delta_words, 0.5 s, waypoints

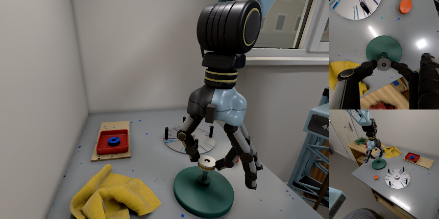R 109 258 333, 0 100 0, 90 0 -43, 35, tips 0 -31 175, 30 106 172, 0 28 177, -30 94 176. Camera 361, 1 38 92, 100 -3 0

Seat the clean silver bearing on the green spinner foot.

R up 1 ccw 1 open 4t500498500i500500500m500502500r500501500
